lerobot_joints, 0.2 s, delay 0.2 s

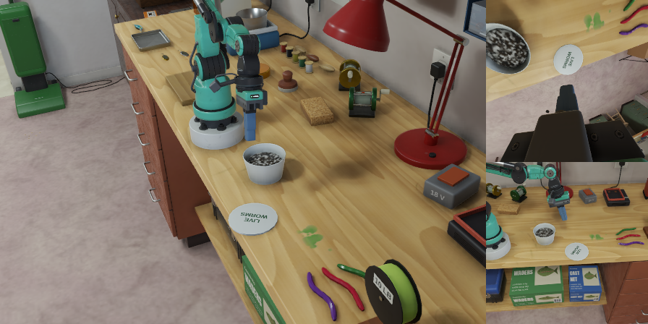R joints 60 -5 106 -8 76 -84, 137 -286 1056, 0 -27 -96, 42 -87 25, 0. Camera 303 -1251 1632, -16 82 -55, 99 14 -7
{"j1.pos": 60.0, "j2.pos": -5.3, "j3.pos": 105.8, "j4.pos": -8.0, "j5.pos": 76.2, "j6.pos": -83.9, "grip.pos": 0}

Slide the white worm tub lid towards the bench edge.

{"j1.pos": 61.4, "j2.pos": 12.8, "j3.pos": 138.6, "j4.pos": -9.6, "j5.pos": 66.5, "j6.pos": -99.7, "grip.pos": 0}
